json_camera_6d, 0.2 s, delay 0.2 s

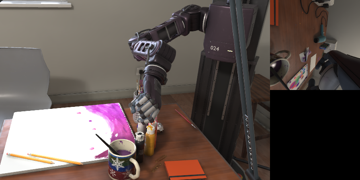R -3 73 698, -74 68 4, 44 52 -73, 16, tips 14 20 90, 14 59 92, 6 37 62, -8 34 55, -18 33 50. Camera 572, 4 -90 -43
{"arm": {"position": [-0.003, 0.073, 0.698], "rotation": [0.517, 0.517, 0.682, 0.438, 0.525, -0.730], "gripper": 0.016, "thumb": [0.014, 0.020, 0.090], "index": [0.014, 0.059, 0.092], "middle": [0.006, 0.037, 0.062], "ring": [-0.008, 0.034, 0.055], "little": [-0.018, 0.033, 0.050]}}

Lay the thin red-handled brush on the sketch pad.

{"arm": {"position": [0.069, 0.062, 0.782], "rotation": [0.564, 0.319, 0.762, 0.648, 0.401, -0.648], "gripper": 0.016, "thumb": [0.014, 0.019, 0.091], "index": [0.014, 0.059, 0.091], "middle": [0.006, 0.037, 0.061], "ring": [-0.009, 0.034, 0.055], "little": [-0.018, 0.033, 0.050]}}
